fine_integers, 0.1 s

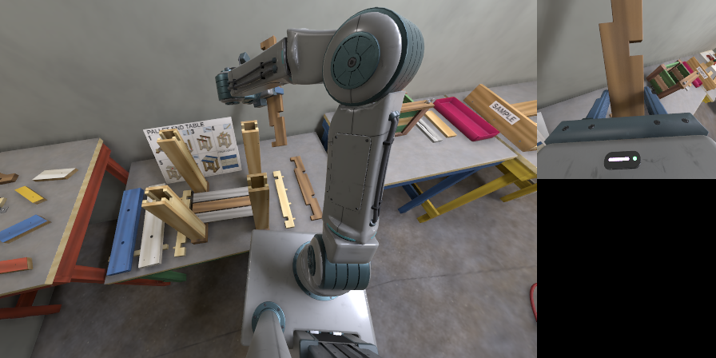R 605 169 427, 70 -50 -51, -23 -84 50, 59. Base. Camera -8 154 819, 53 3 -85, 5 -100 0
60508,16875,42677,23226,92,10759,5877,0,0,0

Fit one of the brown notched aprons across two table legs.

58058,19188,45960,22146,1979,11499,4875,1,0,-5
